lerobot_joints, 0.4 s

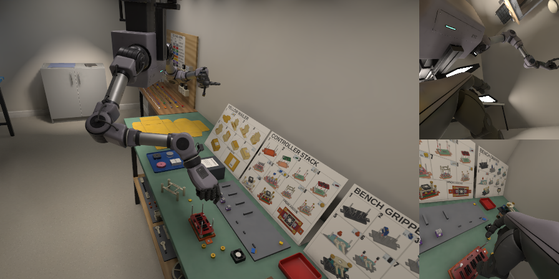R joints -8 54 101 30 -60 48, 461 -566 142, 2 5 -100, 86 -51 -1, 32, tips 15 14 124, 23 79 125, 5 44 74, -11 40 66, -27 38 59. L joints -11 53 138 158 -36 -166, 359 107 416, 74 -64 18, 66 65 -39, 96, tips 15 12 123, 26 -105 124, 5 -106 125, -16 -106 122, -40 -102 103. Torso joints 538. Base. Camera 535 -1269 727, -10 89 -44, 99 15 7
{"right_j1.pos": -7.9, "right_j2.pos": 54.3, "right_j3.pos": 101.0, "right_j4.pos": 29.9, "right_j5.pos": -59.8, "right_j6.pos": 47.6, "right_grip.pos": 34, "right_thumb_x.pos": 15.2, "right_thumb_y.pos": 13.8, "right_thumb_z.pos": 124.3, "right_index_x.pos": 23.4, "right_index_y.pos": 78.8, "right_index_z.pos": 125.3, "right_middle_x.pos": 5.0, "right_middle_y.pos": 43.6, "right_middle_z.pos": 74.1, "right_ring_x.pos": -11.3, "right_ring_y.pos": 40.3, "right_ring_z.pos": 65.8, "right_little_x.pos": -27.0, "right_little_y.pos": 37.6, "right_little_z.pos": 59.4, "left_j1.pos": -11.1, "left_j2.pos": 52.7, "left_j3.pos": 138.4, "left_j4.pos": 158.2, "left_j5.pos": -36.3, "left_j6.pos": -166.3, "left_grip.pos": 100, "left_thumb_x.pos": 15.1, "left_thumb_y.pos": 12.0, "left_thumb_z.pos": 123.1, "left_index_x.pos": 25.9, "left_index_y.pos": -105.5, "left_index_z.pos": 124.4, "left_middle_x.pos": 5.0, "left_middle_y.pos": -106.3, "left_middle_z.pos": 125.3, "left_ring_x.pos": -16.1, "left_ring_y.pos": -106.3, "left_ring_z.pos": 121.7, "left_little_x.pos": -39.7, "left_little_y.pos": -102.1, "left_little_z.pos": 103.2, "t1.pos": 537.9, "forward.pos": 0.0, "left.pos": 0.0, "turn_left.pos": 0.0}

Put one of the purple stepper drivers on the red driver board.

{"right_j1.pos": -3.6, "right_j2.pos": 47.1, "right_j3.pos": 100.0, "right_j4.pos": 24.6, "right_j5.pos": -61.9, "right_j6.pos": 35.1, "right_grip.pos": 24, "right_thumb_x.pos": 15.2, "right_thumb_y.pos": 21.8, "right_thumb_z.pos": 124.3, "right_index_x.pos": 22.4, "right_index_y.pos": 71.8, "right_index_z.pos": 125.3, "right_middle_x.pos": 5.0, "right_middle_y.pos": 43.6, "right_middle_z.pos": 74.2, "right_ring_x.pos": -11.5, "right_ring_y.pos": 39.7, "right_ring_z.pos": 65.1, "right_little_x.pos": -27.3, "right_little_y.pos": 37.5, "right_little_z.pos": 58.7, "left_j1.pos": -11.0, "left_j2.pos": 52.8, "left_j3.pos": 138.4, "left_j4.pos": 158.4, "left_j5.pos": -36.3, "left_j6.pos": -166.4, "left_grip.pos": 100, "left_thumb_x.pos": 15.0, "left_thumb_y.pos": 12.0, "left_thumb_z.pos": 123.1, "left_index_x.pos": 25.9, "left_index_y.pos": -105.4, "left_index_z.pos": 124.4, "left_middle_x.pos": 5.0, "left_middle_y.pos": -106.2, "left_middle_z.pos": 125.3, "left_ring_x.pos": -16.1, "left_ring_y.pos": -106.3, "left_ring_z.pos": 121.7, "left_little_x.pos": -39.7, "left_little_y.pos": -102.0, "left_little_z.pos": 103.2, "t1.pos": 537.8, "forward.pos": 0.0, "left.pos": 0.0, "turn_left.pos": 0.0}
